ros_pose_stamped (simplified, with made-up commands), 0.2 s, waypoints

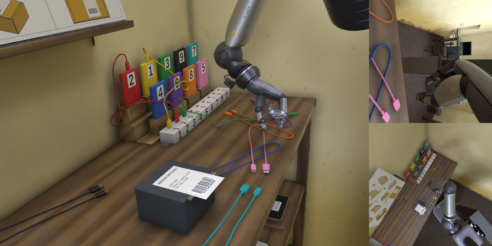R -35 -375 90, 33 32 -89, -71 71 0, 11, tips 12 23 105, 13 55 105, 6 37 62, -8 34 55. Base. Camera 599 66 419, -59 -71 -38, -75 66 -8
pose: {position: {x: -0.0345, y: -0.3749, z: 0.0902}, orientation: {x: -0.372, y: 0.898, z: 0.090, w: 0.219}}
gripper: {position: 0.0105}
thumb: {thumb_x: 0.0123, thumb_y: 0.0229, thumb_z: 0.1048}
index: {index_x: 0.0128, index_y: 0.0553, index_z: 0.1054}
middle: {middle_x: 0.0055, middle_y: 0.0368, middle_z: 0.0622}
ring: {ring_x: -0.0084, ring_y: 0.0340, ring_z: 0.0553}
base: {forward: 0.0000, left: 0.0000, turn_left: 0.000}

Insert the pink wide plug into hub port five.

pose: {position: {x: -0.0083, y: -0.3628, z: 0.0709}, orientation: {x: -0.312, y: 0.892, z: 0.106, w: 0.309}}
thumb: {thumb_x: 0.0130, thumb_y: 0.0229, thumb_z: 0.1041}
index: {index_x: 0.0127, index_y: 0.0558, index_z: 0.1047}
middle: {middle_x: 0.0055, middle_y: 0.0368, middle_z: 0.0628}
ring: {ring_x: -0.0084, ring_y: 0.0340, ring_z: 0.0548}
